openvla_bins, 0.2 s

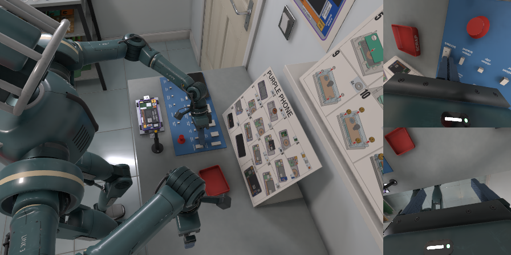R -20 229 719, -4 57 82, 22 81 -55, 110. L 41 55 1156, 10 90 42, -19 -39 90, 2. Base. Camera 1004, 4 -57 -82

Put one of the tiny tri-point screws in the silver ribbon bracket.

128 128 128 128 128 128 255 128 126 125 127 127 128 14 128 128 128
